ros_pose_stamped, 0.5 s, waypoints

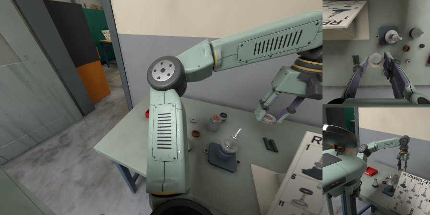R 621 -179 240, 1 0 -100, 0 100 0, 40. Base. Camera 234 36 480, 71 33 -62, 42 -91 0
pose: {position: {x: 0.6209, y: -0.1789, z: 0.2401}, orientation: {x: 0.001, y: 1.000, z: -0.002, w: 0.005}}
gripper: {position: 0.0400}
base: {forward: 0.0000, left: 0.0000, turn_left: 0.000}

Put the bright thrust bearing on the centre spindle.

pose: {position: {x: 0.5688, y: -0.1101, z: 0.2275}, orientation: {x: 0.001, y: 1.000, z: 0.000, w: 0.000}}
gripper: {position: 0.0292}
